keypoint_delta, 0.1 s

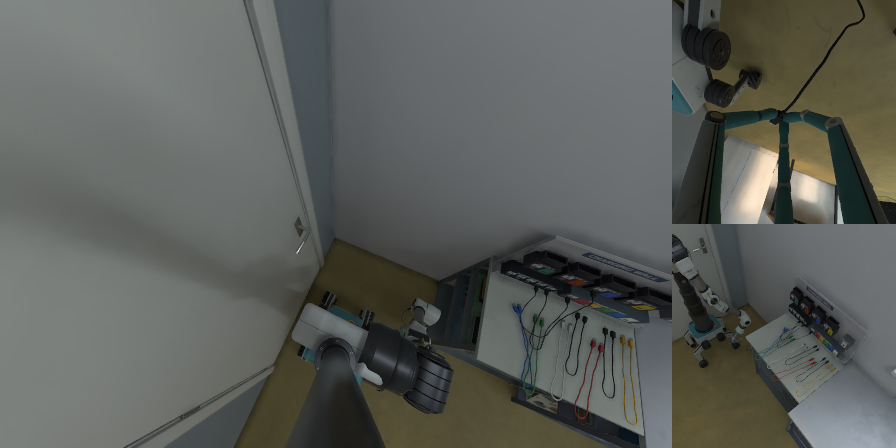R 405 1505 -71, -31 82 -48, 84 0 -54, 4, tips 0 -17 197, 2 3 198, -4 2 200. Base. Camera 1942, 0 91 42, 100 0 0

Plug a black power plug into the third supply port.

R500500500457500528543500472t500530488i461476473m544474470 B500500500
